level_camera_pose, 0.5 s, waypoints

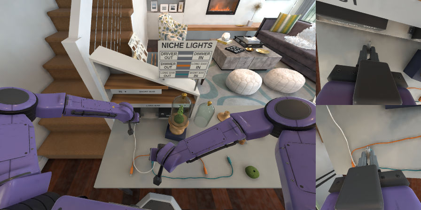R -10 591 212, -26 90 36, 96 28 -1, 12. L -147 623 428, 8 93 35, 100 -8 0, 12. Base. Camera 673, 0 73 68, 100 0 0
R497648303474590536596528499012 L463656357508593535600492500012 B500500500

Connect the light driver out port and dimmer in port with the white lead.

R494650302472589536595530500000 L463656360508593535600491500000
